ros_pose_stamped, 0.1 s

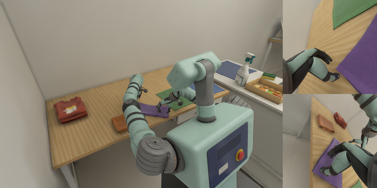R 480 -129 825, 1 2 -100, 72 69 2, 41, tips 13 12 104, 18 66 105, 3 66 105. L 701 -63 833, 4 27 -96, -64 75 18, 41, tips 12 -12 104, 17 -66 105, 3 -66 105. Base. Camera -162 439 1523, 71 -44 -55, -55 -83 -4
right_pose: {position: {x: 0.4795, y: -0.1285, z: 0.8247}, orientation: {x: 0.393, y: 0.919, z: 0.011, w: 0.003}}
right_gripper: {position: 0.0411}
right_thumb: {thumb_x: 0.0128, thumb_y: 0.0123, thumb_z: 0.1043}
right_index: {index_x: 0.0175, index_y: 0.0658, index_z: 0.1049}
right_middle: {middle_x: 0.0034, middle_y: 0.0661, middle_z: 0.1050}
left_pose: {position: {x: 0.7006, y: -0.0630, z: 0.8325}, orientation: {x: -0.335, y: 0.932, z: 0.119, w: 0.066}}
left_gripper: {position: 0.0413}
left_thumb: {thumb_x: 0.0125, thumb_y: -0.0123, thumb_z: 0.1043}
left_index: {index_x: 0.0173, index_y: -0.0660, index_z: 0.1049}
left_middle: {middle_x: 0.0032, middle_y: -0.0663, middle_z: 0.1049}
base: {forward: 0.0000, left: 0.0000, turn_left: 0.000}

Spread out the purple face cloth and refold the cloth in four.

right_pose: {position: {x: 0.4835, y: -0.1314, z: 0.8369}, orientation: {x: 0.394, y: 0.919, z: 0.011, w: 0.003}}
right_gripper: {position: 0.0420}
right_thumb: {thumb_x: 0.0130, thumb_y: 0.0115, thumb_z: 0.1043}
right_index: {index_x: 0.0175, index_y: 0.0662, index_z: 0.1049}
right_middle: {middle_x: 0.0035, middle_y: 0.0664, middle_z: 0.1050}
left_pose: {position: {x: 0.7013, y: -0.0637, z: 0.8436}, orientation: {x: -0.335, y: 0.932, z: 0.119, w: 0.066}}
left_gripper: {position: 0.0418}
left_thumb: {thumb_x: 0.0127, thumb_y: -0.0121, thumb_z: 0.1045}
left_index: {index_x: 0.0175, index_y: -0.0666, index_z: 0.1055}
left_middle: {middle_x: 0.0033, middle_y: -0.0665, middle_z: 0.1049}
